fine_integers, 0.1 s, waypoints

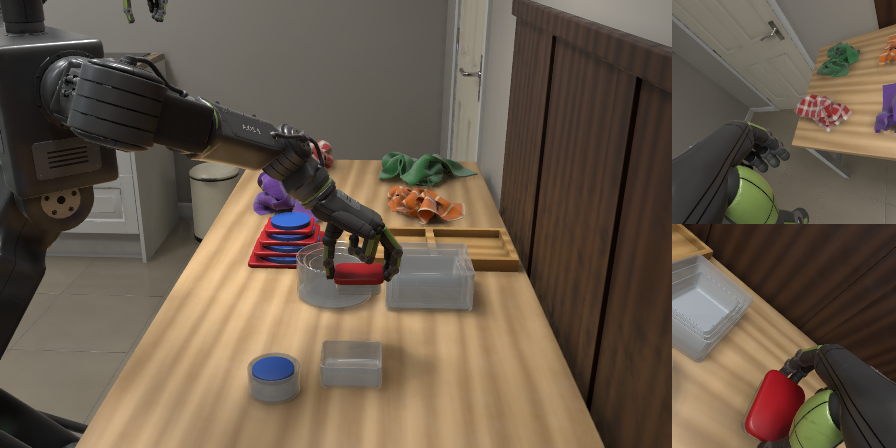R 314 -517 129, 1 -3 -100, 75 -66 3, 72, tips 15 3 124, 24 90 125, 6 90 125, -10 42 56, -22 42 51. L 397 370 446, 0 0 -100, -100 0 0, 55, tips 15 -12 124, 21 -82 126, 4 -82 125, -12 -83 122, -27 -84 109. Base. Camera -322 -1259 591, 58 73 -37, 78 -62 0
31395,-51704,12910,28281,12885,-24,7177,1462,348,12440,2375,9006,12536,591,9045,12522,-1001,4245,5593,-2182,4165,5080,39733,37010,44601,22195,-22207,-12,5495,1501,-1184,12414,2095,-8191,12571,413,-8169,12540,-1241,-8268,12163,-2741,-8436,10923,0,0,0

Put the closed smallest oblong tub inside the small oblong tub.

26869,-55767,11910,28522,12794,-3,5729,1505,1485,12457,2349,8457,12565,587,8514,12475,-1052,4198,5650,-2109,4086,5145,39733,37010,44601,22203,-22208,-7,5491,1527,-1215,12438,2094,-8175,12570,411,-8147,12538,-1243,-8250,12161,-2797,-8502,10945,20,16,0
